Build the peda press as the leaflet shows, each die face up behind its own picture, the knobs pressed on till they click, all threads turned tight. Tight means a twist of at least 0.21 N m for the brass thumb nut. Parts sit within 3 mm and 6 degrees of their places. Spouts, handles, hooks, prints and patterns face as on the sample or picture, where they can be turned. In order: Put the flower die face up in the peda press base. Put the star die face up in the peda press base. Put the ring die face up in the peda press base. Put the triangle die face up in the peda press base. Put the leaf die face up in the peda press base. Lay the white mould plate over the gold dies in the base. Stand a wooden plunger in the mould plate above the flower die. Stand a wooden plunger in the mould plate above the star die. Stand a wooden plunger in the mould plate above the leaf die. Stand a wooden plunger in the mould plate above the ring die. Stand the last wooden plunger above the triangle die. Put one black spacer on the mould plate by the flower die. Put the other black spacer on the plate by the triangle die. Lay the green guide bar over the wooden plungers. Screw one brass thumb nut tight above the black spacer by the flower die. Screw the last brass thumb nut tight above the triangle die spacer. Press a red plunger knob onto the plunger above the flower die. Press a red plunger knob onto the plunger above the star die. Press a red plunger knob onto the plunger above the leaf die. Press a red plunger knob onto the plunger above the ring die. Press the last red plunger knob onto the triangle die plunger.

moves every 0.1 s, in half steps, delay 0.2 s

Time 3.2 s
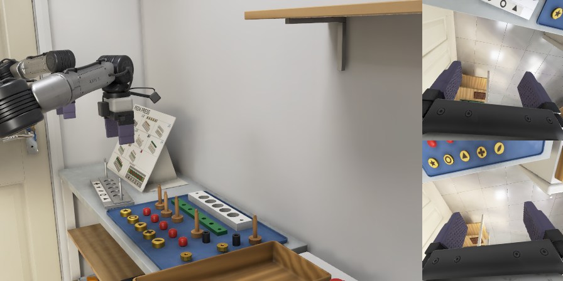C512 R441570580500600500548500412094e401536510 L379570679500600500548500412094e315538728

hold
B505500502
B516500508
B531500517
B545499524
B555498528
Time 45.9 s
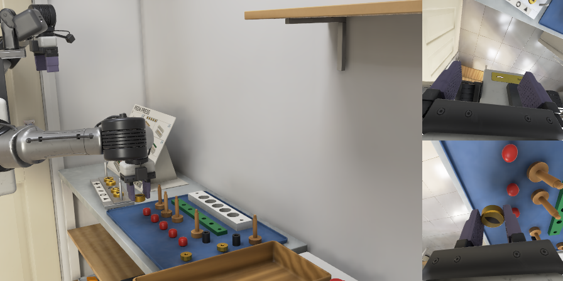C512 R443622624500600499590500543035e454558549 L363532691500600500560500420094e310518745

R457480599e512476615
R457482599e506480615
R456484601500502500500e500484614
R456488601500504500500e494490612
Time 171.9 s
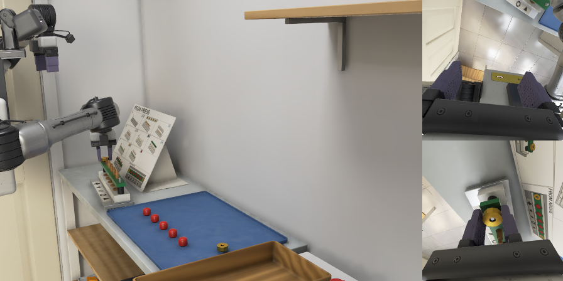C512 R396624735500600500600500507029e413565656 L363532691500600500560500420094e310517745

R502502504500614500500e494492504
R502502504500614500500
R502502504500612500500
R502502504500612498500e492490503
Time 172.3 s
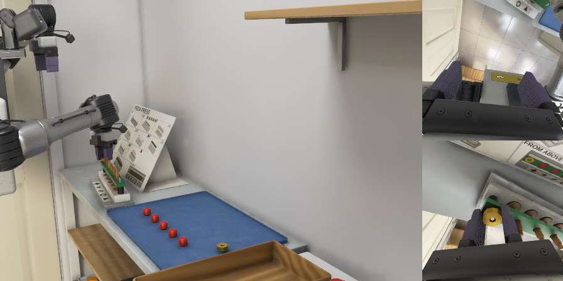C512 R396624735500600500573500431029e412563657 L363532691500600500560500420094e310517745

R502502504500614498500
R504502504500614498500
R504502502500614500500e492486505
R504502502500612500500
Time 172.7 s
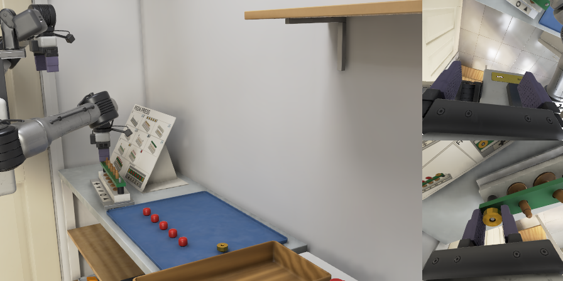C512 R396624735500600500499500400029e412561657 L363532691500600500560500420094e310517745

R504502502500614498500
R502502502500614498500
R502502502500588500500e492490503
R502502500500544500500
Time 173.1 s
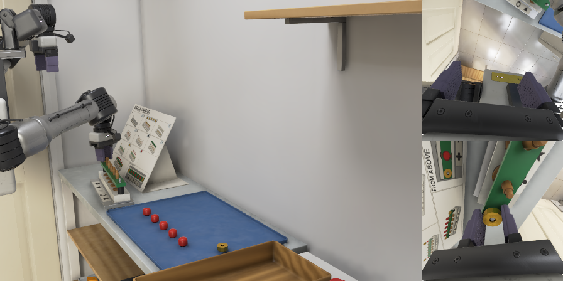C512 R396624735500600500425500433029e410559657 L363532691500600500560500420094e310517745

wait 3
R502502500500500500510
R502502500500500500507
hold
hold
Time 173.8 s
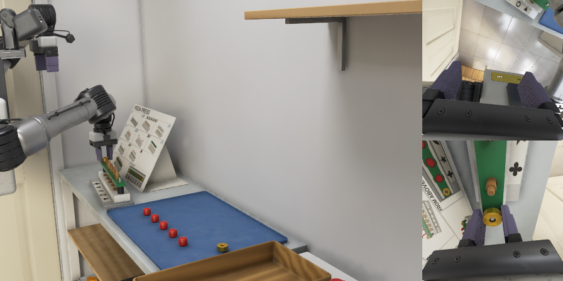C512 R396624736500600500414500450029e410557657 L363532691500600500560500420094e310517745

hold
hold
R500498500500474500500
R500498500500432500500
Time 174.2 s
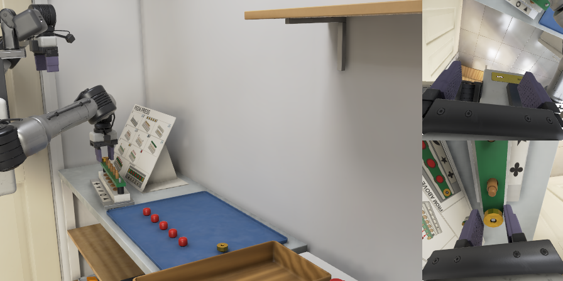C512 R396624736500600500414500450036e410557657 L363532691500600500560500420094e310517745

R500500500500400500500
R500502500500390500500e504512500
R500500500500390500500
R500500500500388500500
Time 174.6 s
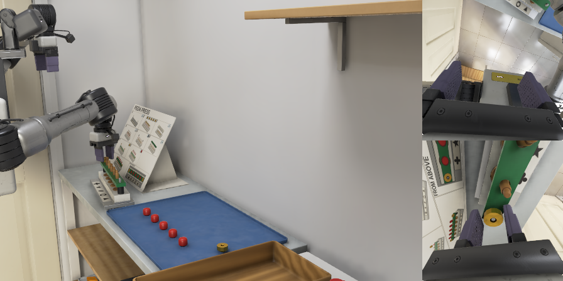C512 R396624736500600500451500413036e411560657 L363532691500600500560500420094e310517745

R500500500500388500500e504512500
R500500500500388500500
R500500500500388500500e502506500
R500502500500388500500
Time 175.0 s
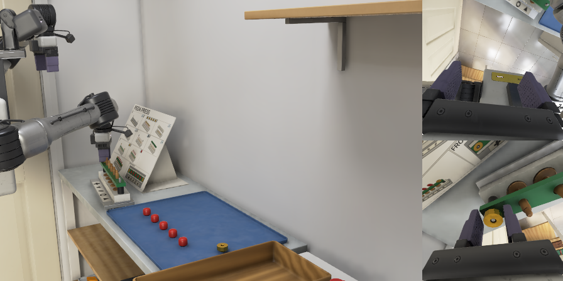C512 R396624736500600500530500405036e412562657 L363532691500600500560500420094e310517745

R500500500500390500500
R500500500500390500500e502506498
R500500500500388500500
R500500502500388500500
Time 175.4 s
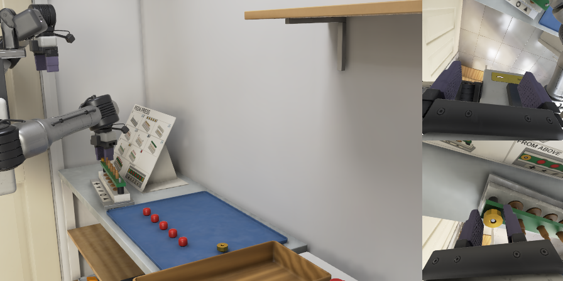C512 R396624735500600500590500456036e413564657 L363532691500600500560500420094e310517745

R500500500500388500500e502508500
R500500500500388500500
R500500500500388500500
R500502500500388500500e502506498
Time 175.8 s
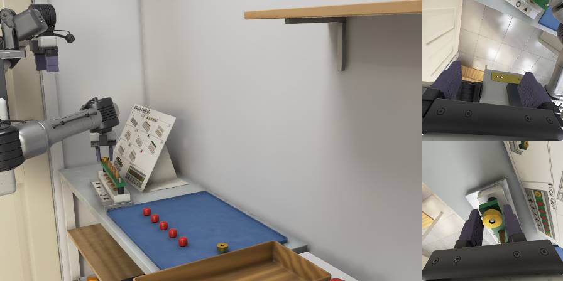C512 R396624736500600500593500536036e413566657 L363532691500600500560500420094e310517745

R500500500500390500500
R500500500500388500500
R500500500500388500500e502506498
R500500500500388500500
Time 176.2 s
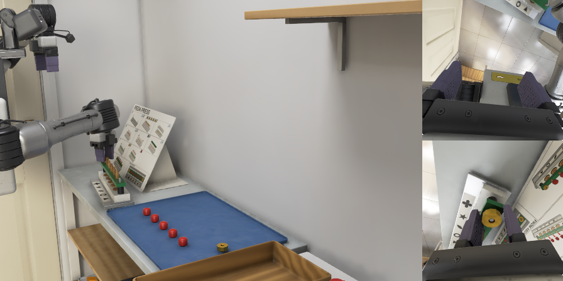C512 R396624736500600500538500593036e413568656 L363532691500600500560500420094e310517745

R500500500500388500500e500500500
R500500500500388500500
R500500500500388500500
R500500500500388500500e500504502
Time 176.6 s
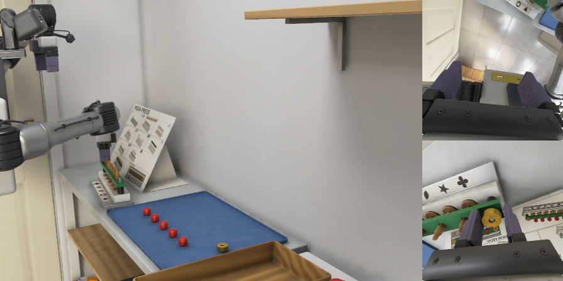C512 R396624736500600500457500590036e413568656 L363532691500600500560500420094e310517745

R500500500500414500500
R500500500500456500500
hold
hold
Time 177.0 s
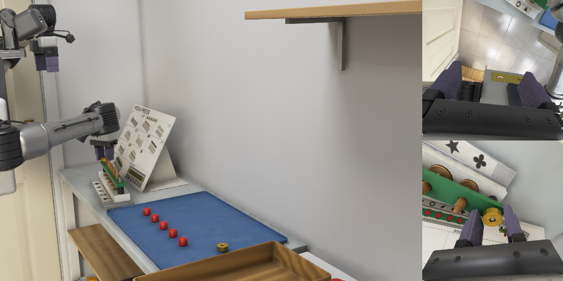C512 R396624736500600500410500543036e414569656 L363532691500600500560500420094e310517745

hold
R500500500500502500464
hold
hold
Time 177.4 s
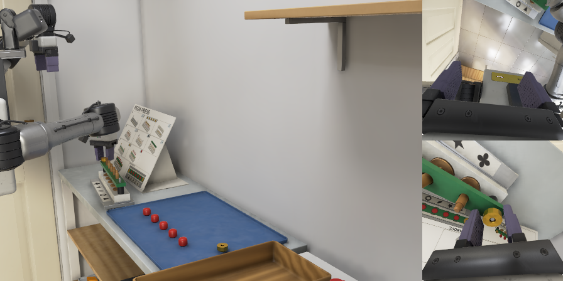C512 R396624736500600500409500542036e414569656 L363532691500600500560500420094e310517745

hold
hold
hold
hold
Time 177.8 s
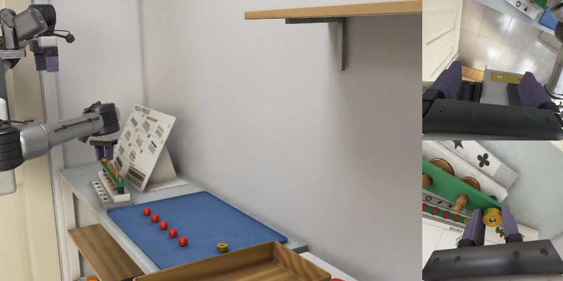C512 R396624736500600500409500542028e414569656 L363532691500600500560500420094e310517745

hold
R500500500500524500500
R500500500500568500500
R500500500500600500500e498490500
R500500500500610500500
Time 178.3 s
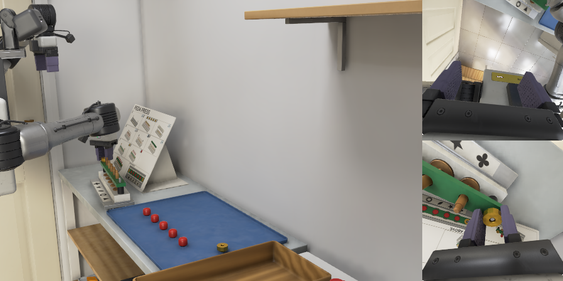C512 R396624736500600500415500553028e414570656 L363532691500600500560500420094e310517745

R500500500500610500500
R498500502500612500500
R498500502500612500500e498490498
R498500502500612500500
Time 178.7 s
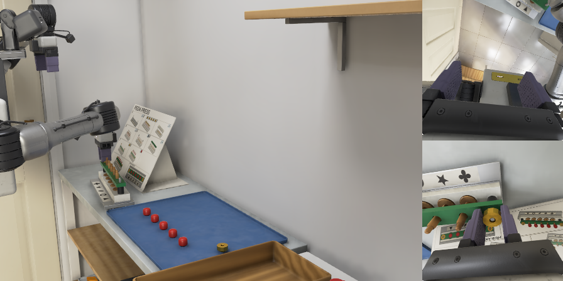C512 R396624735500600500479500598028e414569656 L363532691500600500560500420094e310518745

R498500502500612500500
R498500504500612500500e496492500
R498500504500612500500
R500500504502612500500
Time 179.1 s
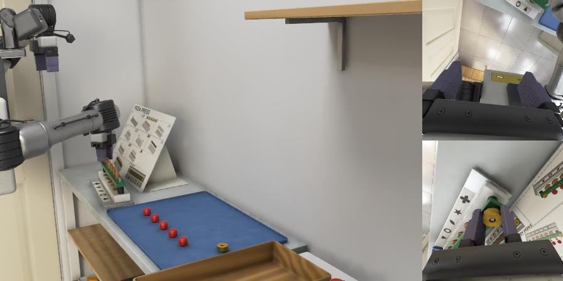C512 R396624735500600500558500582028e413567656 L363532691500600500560500420094e310517745

R500500504502612500500
R500500504500612500500e496490500
R500500506500612500500
R502500506500612498500
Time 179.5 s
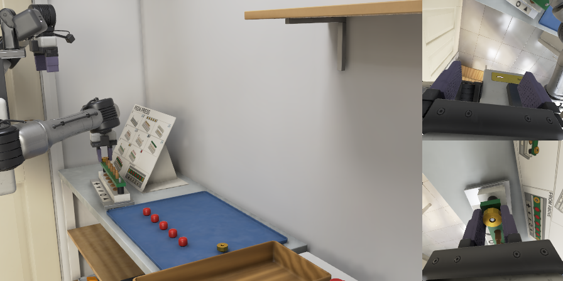C512 R396624735500600500599500514028e413565656 L363532691500600500560500420094e310517745

R502500504500612498500e496490500
R502500504500612498500
R502500504500612498500
R502500504500612498500e492488503
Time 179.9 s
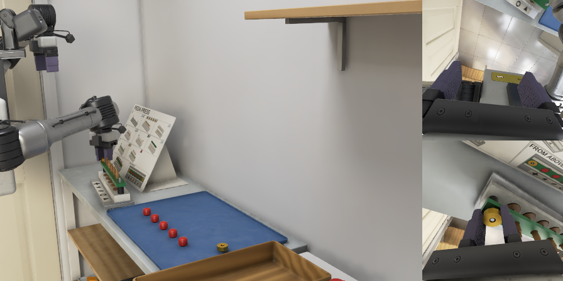C512 R396624735499600500578500437028e412563657 L363532691500600500560500420094e310517745

R504500504500612498500
R504500504500612498500
R504500502500612498500e494490504
R504500502500612500500
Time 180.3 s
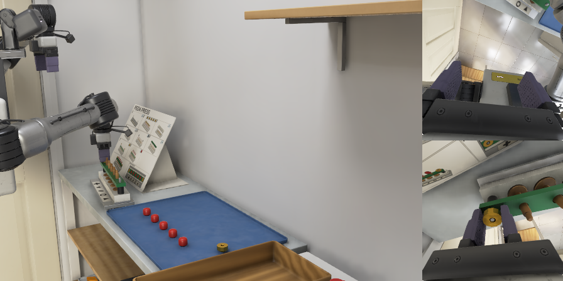C512 R395624735500600500507500400028e412562657 L363532691500600500560500420094e310517745

R504500502500590500500e494488502
R504500502500548500500
R502500502
hold
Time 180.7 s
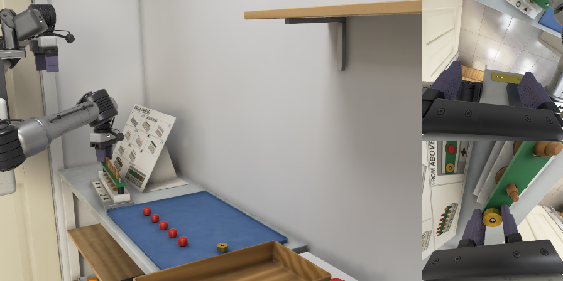C512 R396624735500600500443500418029e411559657 L363532691500600500560500420094e310517745

hold
R500500502500504498517
hold
R500500502500502500500
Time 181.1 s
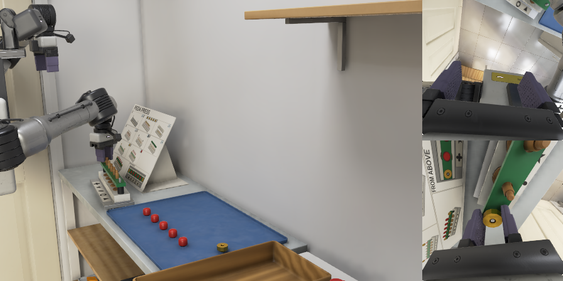C512 R396624735500600500441500419029e410559657 L363532691500600500560500420094e310517745

hold
hold
hold
R502494500
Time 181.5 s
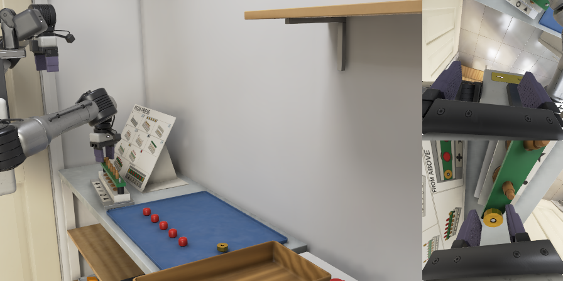C512 R396624736500600500440500420046e410559657 L363532691500600500560500420094e310517745

R502482498500498500500
R509464487500494500500
R520450467500486500500
R538448447500478500500
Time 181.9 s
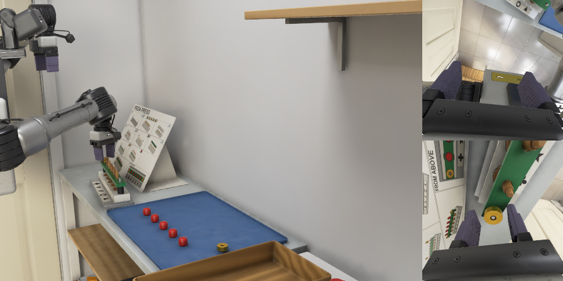C512 R396620734500600500442500419046e412557656 L363532691500600500560500420094e310517745

R551454428500470500500e571448433
R556466414500464500500e576454423
R559478408500462500500e576466417
R561486406498460502500e573476413
